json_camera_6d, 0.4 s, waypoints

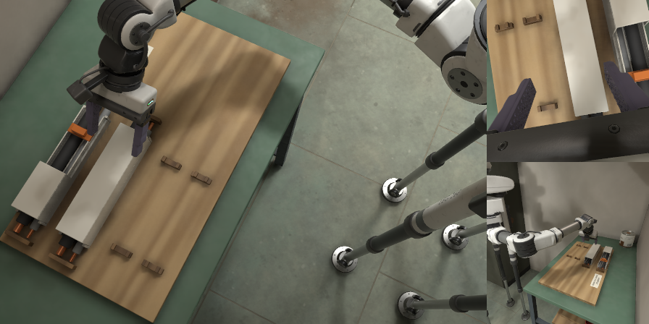R -226 -42 840, -25 72 64, -90 -42 12, 79. Base. Camera 961, 0 -29 -96
{"arm": {"position": [-0.226, -0.042, 0.840], "rotation": [-0.363, 0.545, -0.756, -0.897, -0.424, 0.125], "gripper": 0.079}, "base": [0.000, 0.000, 0.000]}

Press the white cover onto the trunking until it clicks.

{"done": true}
